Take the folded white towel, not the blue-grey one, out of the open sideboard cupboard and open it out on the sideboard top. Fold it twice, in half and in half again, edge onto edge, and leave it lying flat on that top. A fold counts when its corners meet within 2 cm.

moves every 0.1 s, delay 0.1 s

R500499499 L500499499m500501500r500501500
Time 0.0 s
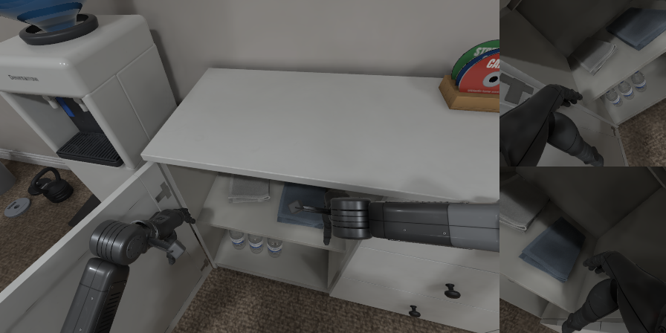C548 R542649331500600500527500596096t515488623i521606624m504606625r487607622l472604602e593561269 L442649323500600500473500404096t515512623i521394624m504394625r487393622l472396602e411629232

R498503497499501502500t500506501i500494501m500494500r500494500l500496502 Lt500494501i500506501m500506500r500506500l500504502
R494510494498502504500t500511501i500489501m500488500r500488500l500491504 Lt500489501i500511501m500512500r500512500l500509504
R485517488496505509500t500508501i500493501m500488500r500488500 Lt500488501i500512501m500512500r500512500
R474522483493508516500t500506500i500495500m500495500r500495500 Lt500487500i500512500m500512500r500512500
R464524478490512524500t500502500i500499500r500497500l501498502 Lt500488500i500511500m500512500r500512500l501506503
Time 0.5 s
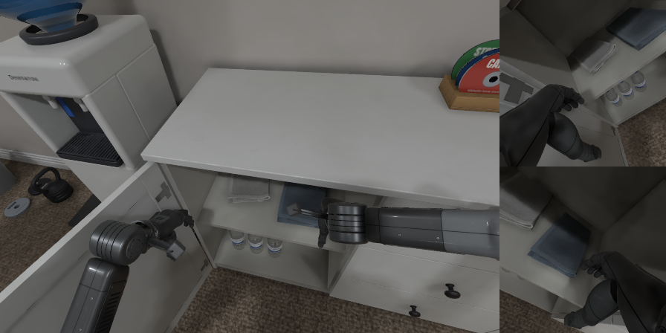C548 R537654328491599496531507595083t515498624i521596626m504595625r488595622l472596606e592565269 L442649323500600500473500404079t515500624i521407626m504406625r488406622l472404606e411629232

R456524475487516530500t500513501i500493501m500498500 Lt500488500i500511500m500512500r500512500l501510503
R451521474485520534500t500502500i500498500 Lt500488500i500511500m500512500r500512500l501515502
R449516476483523536500t500509500i500496500m500497500 Lt500499500i500501500m500500499r500505500l500510501
R451510479482525536500t500496499i500501499m500499500 Lt500489498i500505499m500502499r500505500l500507500
R455506482481527537500 Lt499500500i500503500m500503500l500502500
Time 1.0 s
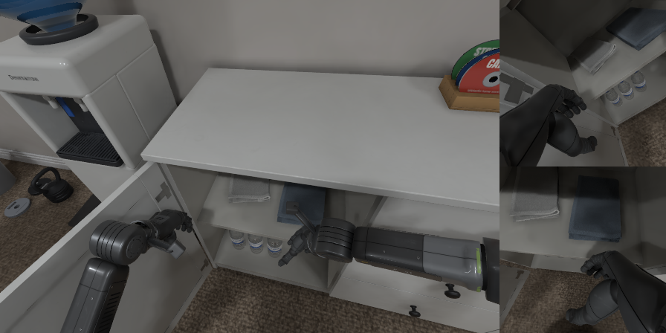C548 R511664316436576486544550574070t515507625i521591626m504592625r488593622l473594607e591582264 L442649323500600500473500404052t515486624i521420626m504419625r488421622l473419609e411629232

R459501485479530538500 Lt500497500i500505500m500504501r500503500l500503500
R466498491477531537500e497533479 Lt500499501m500504501r500502500
R472495496476532536500 Lt501489499i500505500m500502500
R479493500476532535500 Lt502474494i500513497m500506498l500501500
R485492503475532534500 Lt500501500i500500499m500501500
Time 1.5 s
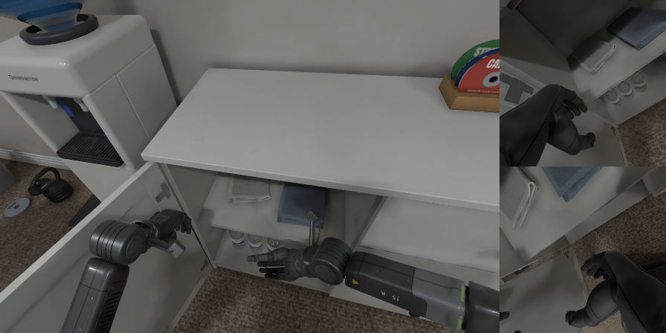C548 R491662313403520514523594526075t515502624i521592625m504592625r488593622l473594607e589600254 L442649323500600500473500404035t515476624i521427625m504425625r488425622l473423609e411629232

R491492507474532533500 Li500496500
R495493510474531532500 Li500493502
R498494512474530531500
R501494513475529530500
R502494514475527529500
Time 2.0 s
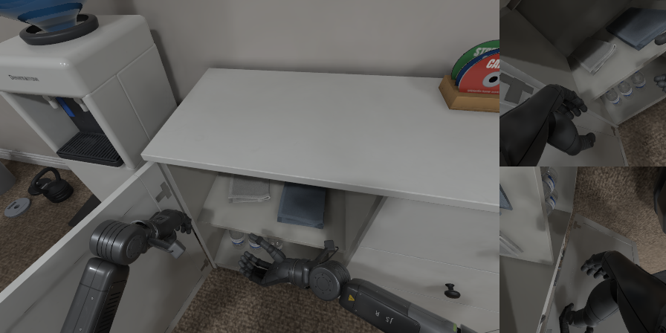C548 R488658320425485565466593483075t515502624i521592625m504592625r488593622l473594607e585614242 L442649323500600500473500404039t515480624i521426626m504425625r488425622l473423609e411629232

R503495514475526529500
R504495515475526529500
R505496515476525528500
R505496515477524528500
R504496515477523528500
